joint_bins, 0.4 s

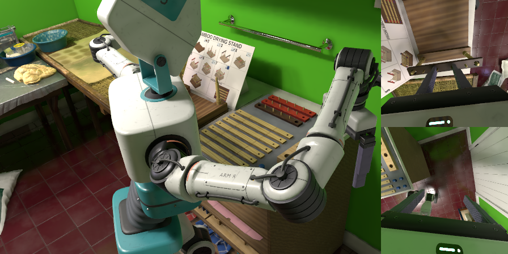R joints 121 54 -94 94 110 -109 43, 439 -300 319, 0 0 -100, 0 -100 0, 128. L joints 72 119 -70 86 90 -94 -95, 160 723 188, -6 12 -99, -90 -44 0, 51. Torso joints 325. Base. Camera 1 -882 923, 13 82 -56, 96 -24 -13

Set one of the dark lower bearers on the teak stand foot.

128 128 128 128 128 128 128 255 129 129 121 130 128 135 129 81 128 128 128 128
